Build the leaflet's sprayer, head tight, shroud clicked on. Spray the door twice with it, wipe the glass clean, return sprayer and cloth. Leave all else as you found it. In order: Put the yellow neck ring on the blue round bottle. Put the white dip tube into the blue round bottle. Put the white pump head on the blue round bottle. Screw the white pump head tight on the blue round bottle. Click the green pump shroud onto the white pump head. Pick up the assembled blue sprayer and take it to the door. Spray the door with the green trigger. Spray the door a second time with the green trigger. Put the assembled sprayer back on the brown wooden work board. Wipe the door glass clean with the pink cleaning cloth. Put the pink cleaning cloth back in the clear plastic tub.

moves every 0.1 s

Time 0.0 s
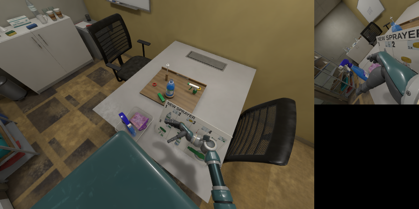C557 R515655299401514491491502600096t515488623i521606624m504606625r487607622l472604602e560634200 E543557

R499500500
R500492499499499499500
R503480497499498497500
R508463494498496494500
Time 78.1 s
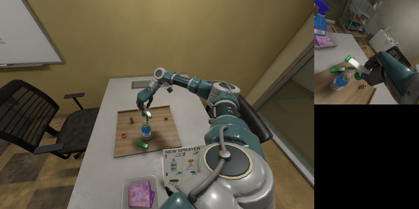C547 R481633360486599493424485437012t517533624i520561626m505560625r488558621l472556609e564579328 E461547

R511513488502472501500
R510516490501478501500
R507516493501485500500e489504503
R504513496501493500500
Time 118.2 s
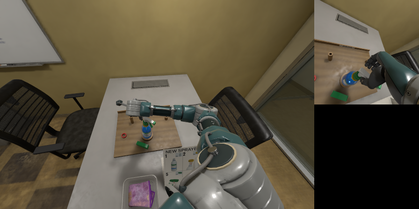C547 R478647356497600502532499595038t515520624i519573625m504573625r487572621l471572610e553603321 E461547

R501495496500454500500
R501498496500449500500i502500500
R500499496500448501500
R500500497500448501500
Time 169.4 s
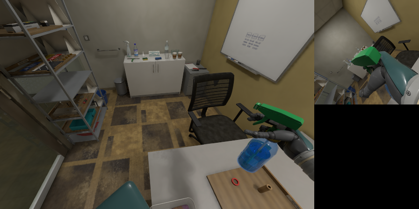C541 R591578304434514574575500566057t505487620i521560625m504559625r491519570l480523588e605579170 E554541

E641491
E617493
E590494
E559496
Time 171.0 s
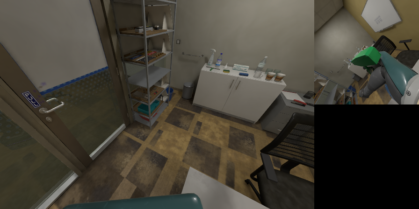C538 R618579244484514598599500517057t505487620i521560625m504559625r491519569l480523588e560580123 E586539

B496508509
B496509510
B496509511
B496509512
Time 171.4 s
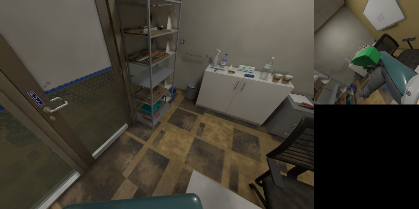C539 R618579244484514598599500517057t505487620i521560625m504559625r491519569l480523588e560580122 E586539

B495510512
B495510512
B496510512
B496509511
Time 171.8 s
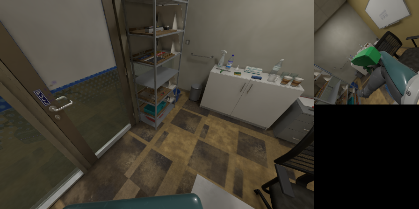C539 R618579243484514598599500517057t505487620i521560625m504559625r491519570l480523588e560580122 E586539

B496508510
B497507508
B498505507
B498504505
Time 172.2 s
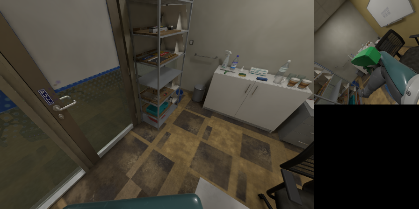C539 R618579243484514598599500517057t505487620i521560625m504559625r491519569l480523588e560580122 E586539

hold
B499501501
B500501501
B499503503
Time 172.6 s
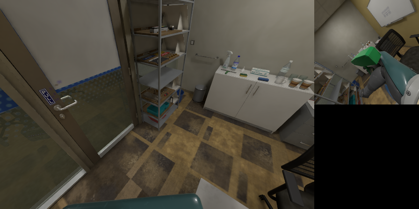C539 R618579243484514598599500517057t505487620i521560625m504559625r491519569l480523588e560580123 E586539

B498504505
B497506507
B497507509
B497509510
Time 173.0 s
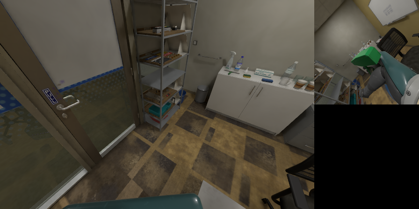C539 R618579244484514598599500517057t505487620i521560625m504559625r491519569l480523588e560580123 E586539

B496509511
B495510512
B495510512
B495510512
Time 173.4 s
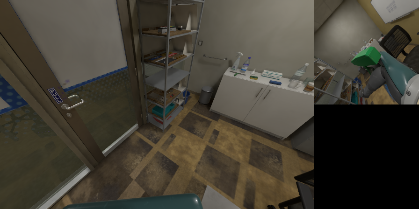C539 R618579243484514598599500517057t505487620i521560625m504559625r491519569l480523588e560580122 E586539

B496509512
B496509512
B496508510
B497507508
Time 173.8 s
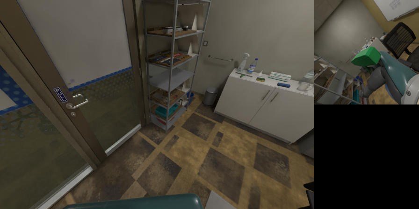C539 R618579243484514598599500517057t505487620i521560625m504559625r491519569l480523588e559580122 E586539

B497506507
B498505506
B498503504
hold
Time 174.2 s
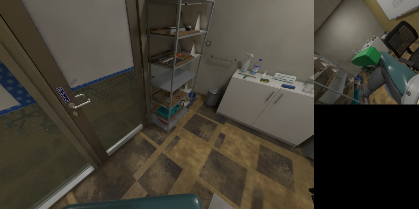C539 R618579243484514598599500517057t505487620i521560625m504559625r491519569l480523588e560580122 E586539

B500501501
B500502502
B499504504
B497505507
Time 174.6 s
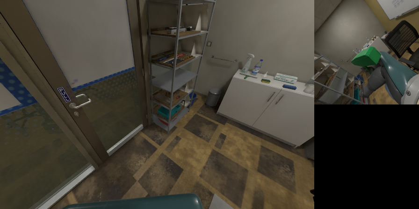C538 R618579244484514598599500517057t505487620i521560625m504559625r491519569l480523588e559580123 E586539

B496507509
B496508510
B496509510
B496509511
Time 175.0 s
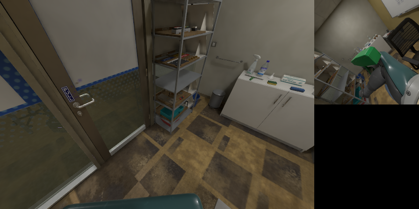C539 R618579244484514598599500517057t505487620i521560625m504559625r491519569l480523588e560580122 E586539

B496510512
B496510512
B495510512
B495509512
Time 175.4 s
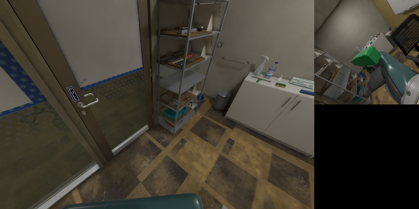C539 R618579243484514598599500517057t505487620i521560625m504559625r491519569l480523588e560580123 E586539

B496509511
B497508509
B497506507
B498505506
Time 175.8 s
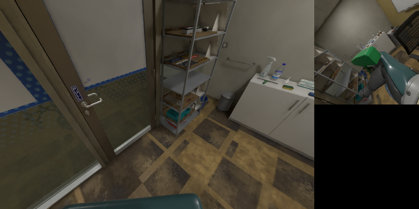C539 R618579243484514598599500517057t505487620i521560625m504559625r491519569l480523588e560580122 E586539

B498503504
B499502502
B499501501
B500502502
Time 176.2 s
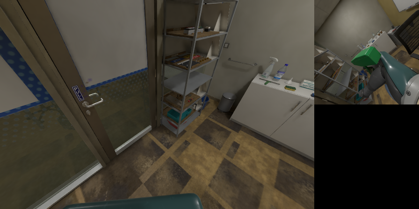C539 R618579243484514598599500517057t505487620i521560625m504559625r491519569l480523588e560580123 E586539

B499503504
B498505506
B497506508
B496508509
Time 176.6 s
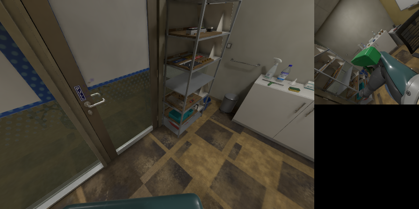C539 R618579244484514598599500517057t505487620i521560625m504559625r491519569l480523588e560580123 E586539

B496508511
B496509511
B496510512
B495510512
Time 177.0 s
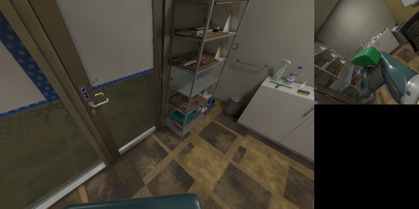C539 R618579244484514598599500517057t505487620i521560625m504559625r491519569l480523588e559580122 E586539

B495510512
B496509512
B496509511
B496508510
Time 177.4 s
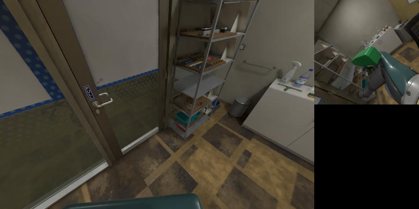C539 R618579243484514598599500517057t505487620i521560625m504559625r491519569l480523588e560580122 E586539

B497507508
B498505506
B498504505
hold
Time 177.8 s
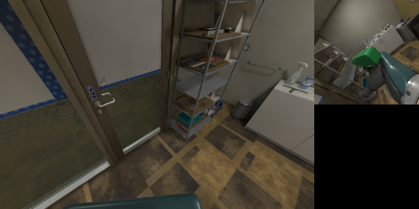C539 R618579243484514598599500517057t505487620i521560625m504559625r491519569l480523588e559580122 E586539

hold
B500501501
B499503503
B498505506
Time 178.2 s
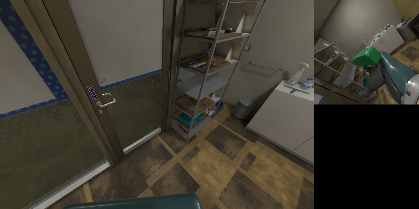C538 R618579243484514598599500517057t505487620i521560625m504559625r491519569l480523588e560580123 E586539

B497506507
B497507509
B496508510
B496509511
